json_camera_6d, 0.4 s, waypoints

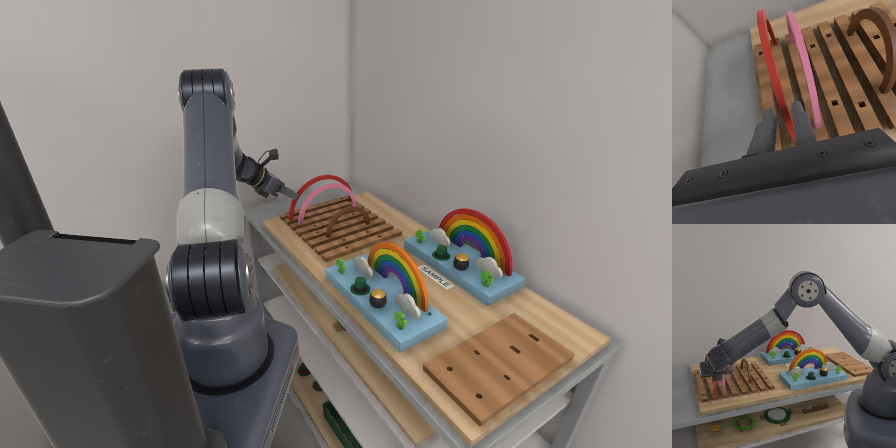R -138 -94 1233, 67 34 66, 52 41 -75, 22. Base. Camera 640, -1 -87 -49
{"arm": {"position": [-0.138, -0.094, 1.233], "rotation": [0.523, -0.847, -0.096, 0.524, 0.408, -0.747], "gripper": 0.022}, "base": [0.000, 0.000, 0.000]}

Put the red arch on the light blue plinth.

{"arm": {"position": [-0.129, -0.089, 1.243], "rotation": [0.525, -0.845, -0.099, 0.519, 0.410, -0.750], "gripper": 0.021}, "base": [-0.001, 0.000, 0.000]}
